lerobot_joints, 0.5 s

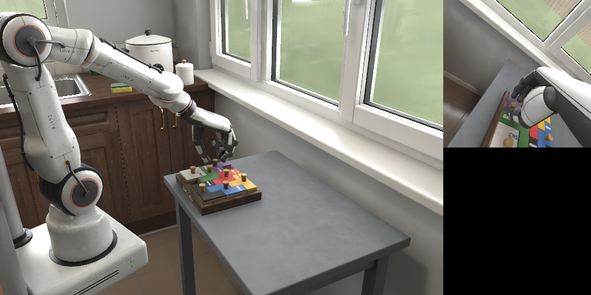R joints -4 -14 136 -48 30 50, 526 -13 74, 5 -3 -100, 93 -37 6, 29, tips 21 42 176, 34 92 178, 8 91 177, -14 58 90, -31 56 80. Torso joints 330. Camera -263 -865 616, 64 66 -40, 71 -70 -3
{"j1.pos": -4.2, "j2.pos": -13.8, "j3.pos": 136.0, "j4.pos": -48.3, "j5.pos": 30.5, "j6.pos": 50.0, "grip.pos": 21, "thumb_x.pos": 21.1, "thumb_y.pos": 41.6, "thumb_z.pos": 176.0, "index_x.pos": 33.6, "index_y.pos": 91.7, "index_z.pos": 177.8, "middle_x.pos": 8.5, "middle_y.pos": 91.3, "middle_z.pos": 177.4, "ring_x.pos": -14.4, "ring_y.pos": 57.8, "ring_z.pos": 90.0, "little_x.pos": -30.6, "little_y.pos": 55.6, "little_z.pos": 80.2, "t1.pos": 329.9}

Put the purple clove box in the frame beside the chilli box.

{"j1.pos": -4.2, "j2.pos": -19.4, "j3.pos": 129.7, "j4.pos": -40.1, "j5.pos": 42.0, "j6.pos": 33.6, "grip.pos": 27, "thumb_x.pos": 21.0, "thumb_y.pos": 37.9, "thumb_z.pos": 176.1, "index_x.pos": 33.6, "index_y.pos": 94.9, "index_z.pos": 177.8, "middle_x.pos": 8.9, "middle_y.pos": 94.6, "middle_z.pos": 177.5, "ring_x.pos": -14.3, "ring_y.pos": 57.7, "ring_z.pos": 93.4, "little_x.pos": -29.5, "little_y.pos": 55.5, "little_z.pos": 83.6, "t1.pos": 329.8}
